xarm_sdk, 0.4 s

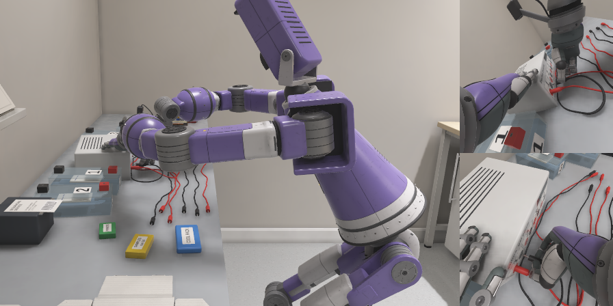R 612 -227 30, 21 56 -80, 28 -82 -50, 0, tips 18 35 106, 18 56 108, 6 45 63, -10 43 56. L 644 -131 57, 17 -20 -97, -59 76 -26, 31, tips 56 -104 75, 27 -144 96, 4 -156 99, -18 -145 97. Base. Camera 174 1250 518, 9 -96 -27, -99 -10 4
right.set_servo_cartesian([612.3, -226.9, 30.1, -147.9, -19.4, 7.0])
right.set_gripper_position(4)
right.move_thumb(18.2, 35.0, 106.1)
right.move_index(18.5, 55.9, 108.3)
right.move_middle(6.5, 44.9, 62.9)
right.move_ring(-10.2, 43.1, 55.5)
left.set_servo_cartesian([644.5, -130.8, 57.3, -165.0, 0.5, -141.9])
left.set_gripper_position(276)
left.move_thumb(55.8, -103.7, 74.7)
left.move_index(26.6, -144.3, 96.0)
left.move_middle(4.0, -155.5, 99.3)
left.move_ring(-18.1, -145.3, 96.7)
base.move(0.0, 0.0, 0.0)

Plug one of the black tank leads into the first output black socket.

right.set_servo_cartesian([622.7, -224.7, 29.2, -147.7, -19.0, 7.2])
right.set_gripper_position(5)
right.move_thumb(18.7, 40.8, 103.6)
right.move_index(19.5, 49.7, 104.9)
right.move_middle(6.5, 45.0, 62.8)
left.set_servo_cartesian([641.3, -126.2, 33.4, -172.0, 0.1, -141.8])
left.set_gripper_position(142)
left.move_index(27.6, -133.1, 107.4)
left.move_middle(5.0, -137.3, 116.5)
left.move_ring(-17.1, -134.6, 107.3)
base.move(0.0, 0.1, 0.0)
